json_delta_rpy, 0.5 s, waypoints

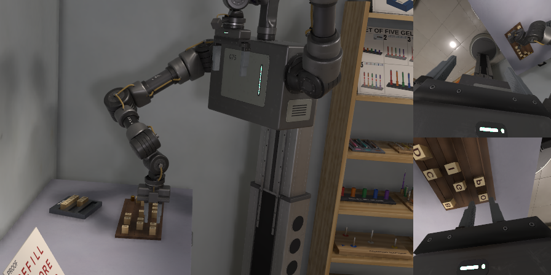R 364 -146 818, 0 0 -100, -80 60 0, 31. L 299 106 1378, 0 0 -100, 0 -100 0, 110. Camera 1383 1297 1562, -63 -74 -24, -77 63 8

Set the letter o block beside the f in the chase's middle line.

{"right": {"position": {"x": -0.7, "y": 3.1, "z": -8.3}, "rotation": {"roll": 0.0, "pitch": -0.1, "yaw": 0.3}}, "left": {"position": {"x": 0.1, "y": -1.2, "z": 0.1}, "rotation": {"roll": 0.0, "pitch": 0.0, "yaw": 0.1}}}
